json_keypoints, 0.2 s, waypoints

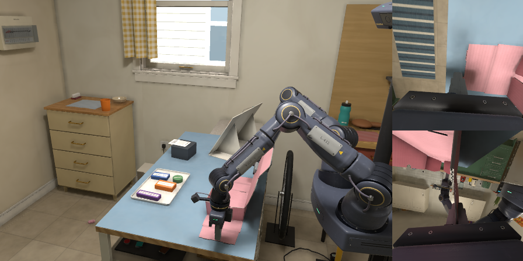R 404 -157 129, 14 99 0, -95 14 -29, 3. L 547 209 41, 1 2 -100, -13 -99 -2, 0. Base. Camera 497 1126 776, 14 -93 -34, -99 -15 1
{"right": {"points": [387.0, -275.3, 129.6, 415.0, -158.2, 132.7, 393.7, -155.0, 126.3]}, "left": {"points": [546.2, 207.0, 160.8, 545.5, 199.5, 40.6, 548.2, 219.3, 41.0]}, "base": [0.0, 0.0, 0.000]}

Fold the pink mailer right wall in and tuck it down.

{"right": {"points": [387.8, -275.1, 123.3, 414.4, -157.7, 125.6, 395.4, -155.0, 120.1]}, "left": {"points": [550.9, 205.1, 150.4, 550.0, 197.6, 30.2, 552.9, 217.4, 30.6]}}
